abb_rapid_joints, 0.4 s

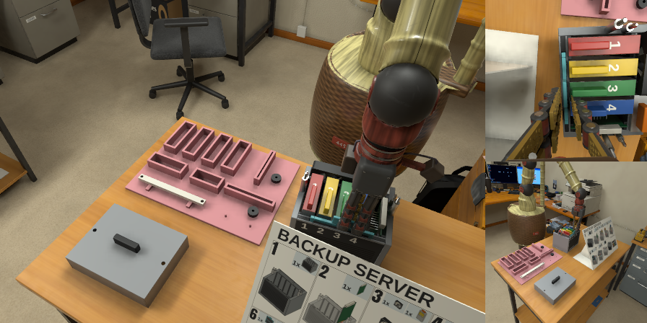R joints -19 13 31 92 0 43 87, 557 182 182, 0 0 -100, -93 -36 0, 16. Torso joints 251. Camera 991 269 737, -54 -43 -72, -64 77 2
MoveAbsJ [-18.9,12.8,31.3,92.1,0.4,43.4,87.2], vmax, fine, tool0;
g_MoveTo 16.0;
Set_torso [251.1];

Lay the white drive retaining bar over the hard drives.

MoveAbsJ [-15.0,9.5,28.6,92.3,0.3,49.1,83.9], vmax, fine, tool0;
g_MoveTo 28.0;
